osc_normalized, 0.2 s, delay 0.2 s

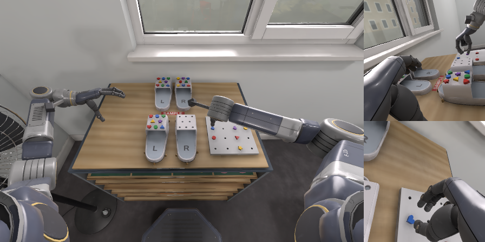R 524 -150 88, 1 0 -100, 92 -40 1, 23, tips 15 28 124, 24 65 125, 6 66 125, -9 40 66, -21 39 59. L 543 297 157, -8 -65 -76, -52 68 -53, 96, tips 15 23 117, 21 -116 118, 4 -117 119, -12 -117 115, -28 -114 95. Base. Head 0 52. Camera 109 0 622, 61 0 -79, 0 -100 0

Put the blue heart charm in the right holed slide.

[-0.001, -0.002, -0.008, 0.000, 0.000, 0.000, 0.53, 0.000, 0.000, 0.000, 0.000, 0.000, 0.000, 0.000, 0.000, 0.000, 0.000, 0.000, 0.000, 0.000, 0.000, 0.000, 0.000, 0.000, 0.000, 0.000, 0.000, 0.000, -0.99, 0.000, 0.000, 0.000, 0.000, 0.000, 0.000, 0.000, 0.000, 0.000, 0.000, 0.000, 0.000, 0.000, 0.000, 0.000, 0.000, 0.000, 0.000, 0.000, 0.000]
